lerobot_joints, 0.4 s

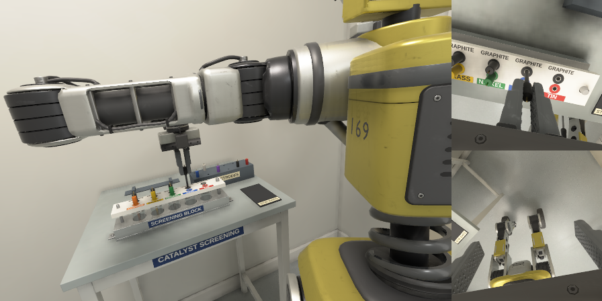R joints 137 33 -105 97 -51 97 -119, 384 -126 369, 0 0 -100, 0 -100 0, 110. L joints 90 116 -88 133 -89 91 49, 217 435 139, 0 0 -100, 53 -85 0, 11. Torso joints 439. Base. Camera -318 195 346, 94 19 -27, 17 -98 -11
{"right_j1.pos": 136.6, "right_j2.pos": 32.8, "right_j3.pos": -105.2, "right_j4.pos": 96.6, "right_j5.pos": -50.6, "right_j6.pos": 97.3, "right_j7.pos": -118.8, "right_grip.pos": 100, "left_j1.pos": 89.6, "left_j2.pos": 116.4, "left_j3.pos": -88.5, "left_j4.pos": 133.1, "left_j5.pos": -89.3, "left_j6.pos": 90.9, "left_j7.pos": 48.9, "left_grip.pos": 10, "t1.pos": 439.2, "forward.pos": 0.0, "left.pos": 0.0, "turn_left.pos": 0.0}

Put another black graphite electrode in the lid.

{"right_j1.pos": 136.5, "right_j2.pos": 32.8, "right_j3.pos": -105.2, "right_j4.pos": 96.6, "right_j5.pos": -50.6, "right_j6.pos": 97.3, "right_j7.pos": -118.8, "right_grip.pos": 100, "left_j1.pos": 88.6, "left_j2.pos": 116.2, "left_j3.pos": -90.5, "left_j4.pos": 133.0, "left_j5.pos": -90.8, "left_j6.pos": 88.6, "left_j7.pos": 48.9, "left_grip.pos": 7, "t1.pos": 439.2, "forward.pos": 0.0, "left.pos": 0.0, "turn_left.pos": 0.0}
